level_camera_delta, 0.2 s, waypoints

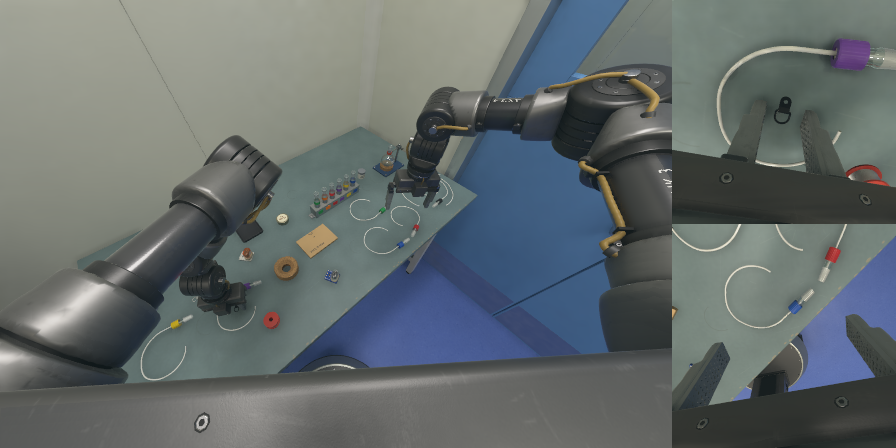R 220 517 468, 0 100 0, 100 0 5, 110. L -308 703 210, 0 100 0, 98 0 22, 34. Base. Camera 715, 0 80 60, 100 0 0

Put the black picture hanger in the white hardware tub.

R499500500 L500502500500500500466 B500500500
